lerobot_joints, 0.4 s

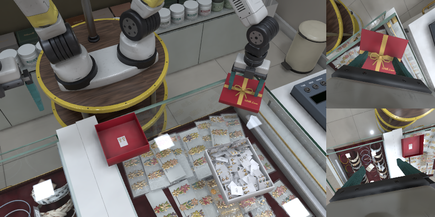R joints 2 2 -13 89 -9 87 -14, 469 -318 290, 0 0 -100, 0 100 0, 110. L joints 27 16 -3 112 -10 48 -70, 468 403 29, 0 0 -100, 72 70 0, 85. Camera 1000 -177 861, -55 26 -79, 42 91 0
{"right_j1.pos": 1.9, "right_j2.pos": 1.7, "right_j3.pos": -12.5, "right_j4.pos": 88.6, "right_j5.pos": -8.5, "right_j6.pos": 87.5, "right_j7.pos": -14.2, "right_grip.pos": 100, "left_j1.pos": 27.4, "left_j2.pos": 16.0, "left_j3.pos": -2.9, "left_j4.pos": 111.7, "left_j5.pos": -9.5, "left_j6.pos": 48.0, "left_j7.pos": -69.8, "left_grip.pos": 78}

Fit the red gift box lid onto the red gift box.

{"right_j1.pos": 1.9, "right_j2.pos": 1.7, "right_j3.pos": -12.5, "right_j4.pos": 88.6, "right_j5.pos": -8.5, "right_j6.pos": 87.5, "right_j7.pos": -14.2, "right_grip.pos": 100, "left_j1.pos": 27.4, "left_j2.pos": 16.1, "left_j3.pos": -2.9, "left_j4.pos": 111.6, "left_j5.pos": -9.6, "left_j6.pos": 48.0, "left_j7.pos": -69.8, "left_grip.pos": 65}
